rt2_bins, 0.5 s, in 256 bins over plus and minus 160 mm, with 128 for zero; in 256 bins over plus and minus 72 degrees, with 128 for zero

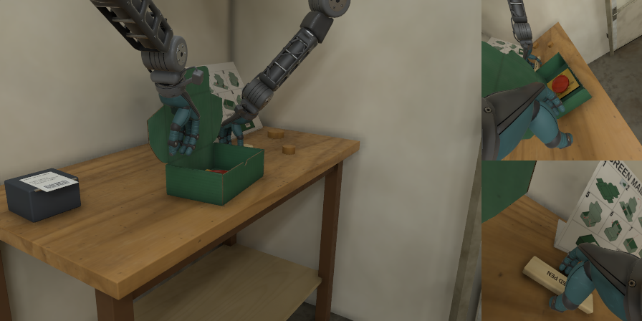R 172 -277 18, 0 -1 -100, 98 -20 0, 56, tips 15 11 124, 21 82 126, 4 82 125, -12 82 122. L -8 165 146, 3 25 -97, -22 95 24, 45, tips 14 -16 124, 21 -76 125, 4 -77 126, -13 -77 121. Base. Camera -665 870 419, 55 -78 -30, -82 -57 1

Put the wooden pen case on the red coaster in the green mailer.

0 128 128 128 128 128 128 174 128 133 128 128 115 128 128 116 129 128 115 128 128 128 128 128 128 128 134 128 128 128 128 128 128 128 128 128 128 128 128 128 128 128
